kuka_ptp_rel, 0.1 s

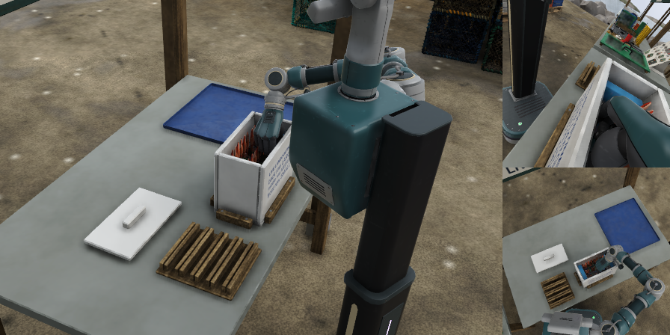R joints 73 49 -93 89 118 -77 -83, 437 -152 147, -16 -8 -98, -47 88 1, 12, tips 15 28 124, 15 66 126, 6 44 74, -10 40 66, -21 39 59. Torso joints 732. Base. Camera -558 764 1063, 63 -52 -58, -61 -79 4

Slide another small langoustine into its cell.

GRIP(7.7)
SET_thumb({thumb_x -0.1, thumb_y 2.1, thumb_z -0.3})
SET_index({index_x 0.1, index_y -3.7, index_z -0.4})
